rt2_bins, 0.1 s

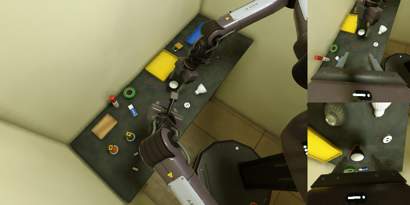R 382 -436 877, 44 14 -89, -29 96 1, 74. L 453 -271 986, -11 -64 -76, -88 43 -23, 60. Camera 494 -13 1613, 0 -41 -91, -99 10 -5

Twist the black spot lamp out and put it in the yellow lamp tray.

0 129 128 125 128 128 128 102 128 128 128 128 128 128 117
